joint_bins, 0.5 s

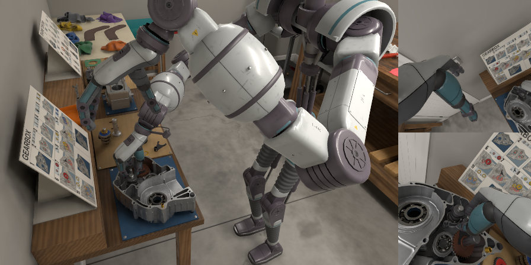R joints 56 24 -67 92 26 -66 51, 716 51 82, 2 4 -100, 97 25 3, 2, tips 21 42 153, 25 73 155, 9 56 79. L joints 75 46 -36 101 54 -100 33, 730 302 521, 0 0 -100, -100 0 0, 119, tips 22 14 152, 30 -130 154, 6 -130 154. Torso joints 567. Base. Camera 773 870 895, -29 -74 -61, -94 35 3

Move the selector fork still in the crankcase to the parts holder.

129 128 129 129 129 126 128 0 128 128 128 128 128 128 128 128 128 128 128 128 128 128 128 128 255 128 128 128 128 128 128 128 128 128 128 128 128 128
